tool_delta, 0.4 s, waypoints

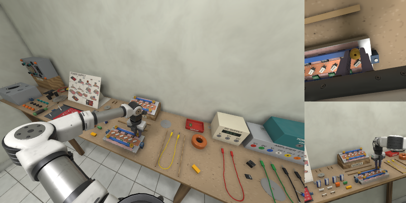R -96 579 422, 0 100 0, 93 0 -36, 22. Base. Camera 638, 0 59 81, 100 0 0

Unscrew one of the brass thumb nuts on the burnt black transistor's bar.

R499500500500500400478 B500500500
